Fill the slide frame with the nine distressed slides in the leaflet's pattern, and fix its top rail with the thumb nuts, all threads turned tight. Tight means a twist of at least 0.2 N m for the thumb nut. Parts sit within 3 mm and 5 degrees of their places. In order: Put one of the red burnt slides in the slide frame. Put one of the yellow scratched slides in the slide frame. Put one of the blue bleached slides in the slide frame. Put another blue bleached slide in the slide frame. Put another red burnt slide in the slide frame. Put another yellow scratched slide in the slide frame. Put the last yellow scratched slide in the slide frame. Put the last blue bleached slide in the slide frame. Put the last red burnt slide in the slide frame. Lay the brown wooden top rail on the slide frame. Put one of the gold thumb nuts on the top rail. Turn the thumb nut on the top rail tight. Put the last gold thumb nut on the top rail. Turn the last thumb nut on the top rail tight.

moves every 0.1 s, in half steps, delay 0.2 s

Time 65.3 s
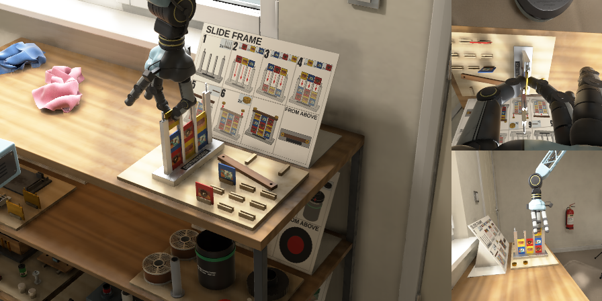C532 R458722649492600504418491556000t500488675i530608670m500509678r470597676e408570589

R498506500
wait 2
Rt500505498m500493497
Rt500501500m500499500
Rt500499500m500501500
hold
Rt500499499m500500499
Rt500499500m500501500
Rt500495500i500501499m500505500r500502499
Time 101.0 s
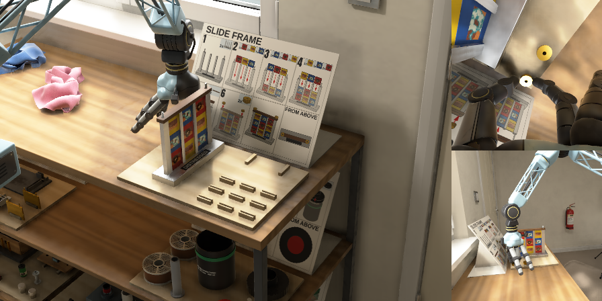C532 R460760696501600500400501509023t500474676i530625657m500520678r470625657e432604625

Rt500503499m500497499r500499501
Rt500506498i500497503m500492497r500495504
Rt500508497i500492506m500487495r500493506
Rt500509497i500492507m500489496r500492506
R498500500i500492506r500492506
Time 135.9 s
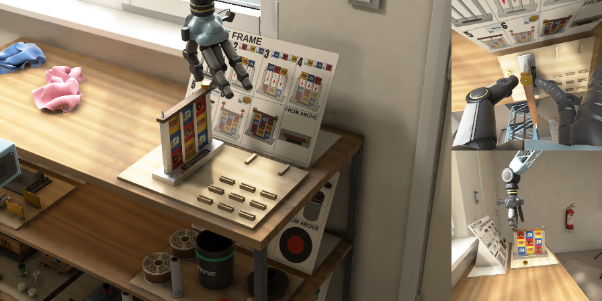C532 R479714678500600500578500438033t500471676i530624658m500527678r470620661e396578632

R500500500500408500500
R500500500500408500500r500503497
R500498500498406500500r500503497
R500500500498406500500r500503497
R500500500500408500500
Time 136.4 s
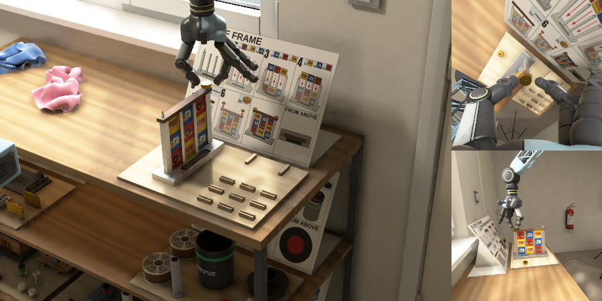C532 R479714678500600500598500522033t500471676i530622659m500527678r470617663e402577625

R498500500500408500500r500505496e526500466
R498500500500408500500
R500500500500408500500
R500500500500408500500r500505496
R500500500500408500500r500505496
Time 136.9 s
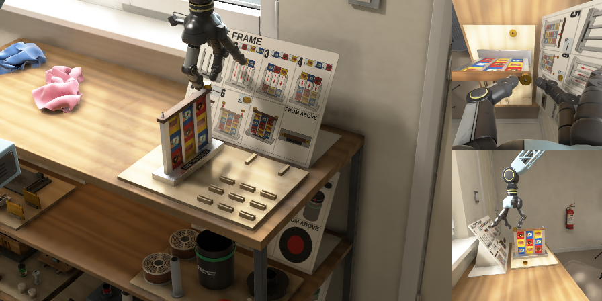C532 R479714678500600500544500590033t500471676i530622659m500527678r470620662e408577616

R500500500500408500500
R500500500500408500500
R500500498500408500500
R500500498500408498500r500502498
R498500500500406498500
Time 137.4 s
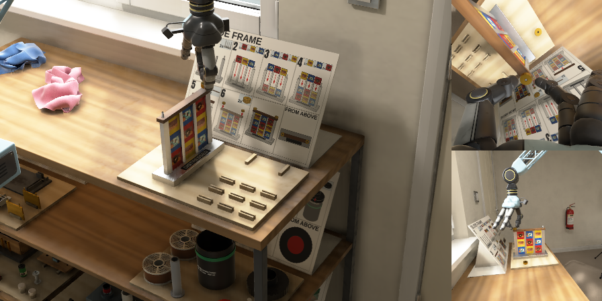C532 R479714678500600500459500591033t500471676i530622659m500527678r470623659e415579608

R498500500500406500500
R500500498498408500500
R502500498500408500500r500503497
R500500500500408500500
R500500500500408500500e530520464
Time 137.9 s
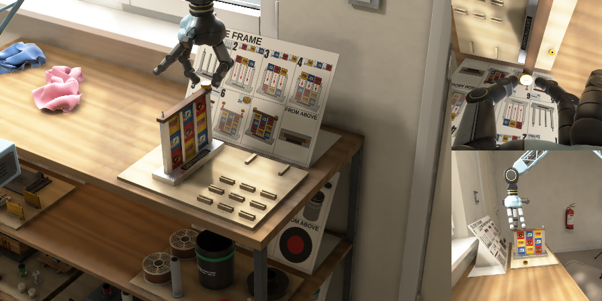C532 R479714678500600500403500525033t500471676i530622659m500527678r470623659e421581600

R500500500500408500500
R500502498500412500500
R500504500500422500500
R498506500500444500500
R500504500500474500500
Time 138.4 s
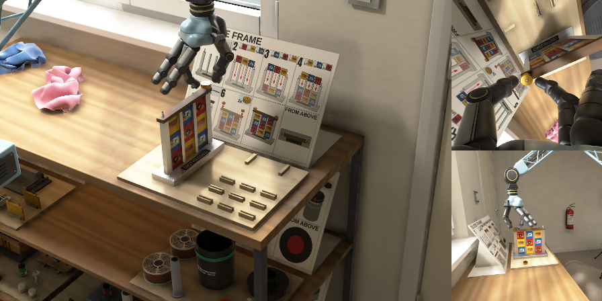C532 R479714678500600500418500443033t500471676i530622659m500527678r470622659e429587592

hold
hold
hold
R498500500500504500500t500503500i500502498m500496500r500502498
R498502500500506500500t500505500m500494500
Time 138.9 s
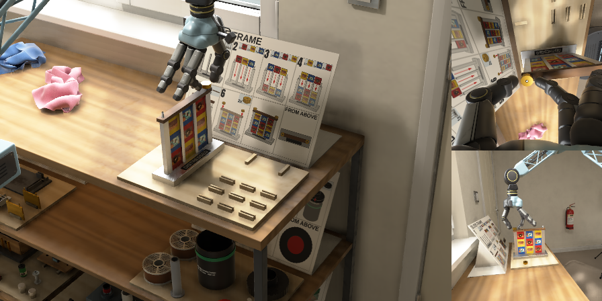C532 R479715678500600500430500429033t500471676i530622659m500527678r470622659e430588591

R500502500500508500500
R500500500500514500500t500505500m500494500r500503497
R500498500500536500500t500505500m500494500
R500498500500560500500t500505500m500499499
R500500502500578500500t500502499m500495498r500503497
